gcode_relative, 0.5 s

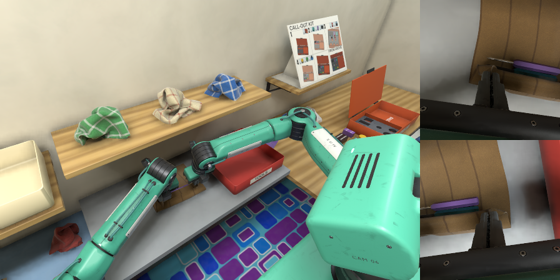R 624 -46 895, 35 -2 -94, -4 -100 0, 2. L 633 104 894, 33 -2 -94, -4 -100 0, 2. Base. Camera 65 281 1605, 64 -46 -61, -59 -81 -1

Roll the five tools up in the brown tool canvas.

T1 G91 G1 X22.4 Y-0.2 Z-15.9 A0.0 B3.2 C0.0 S2.9
T2 G91 G1 X22.9 Y-0.9 Z-15.7 A0.3 B3.1 C0.0 S0.0
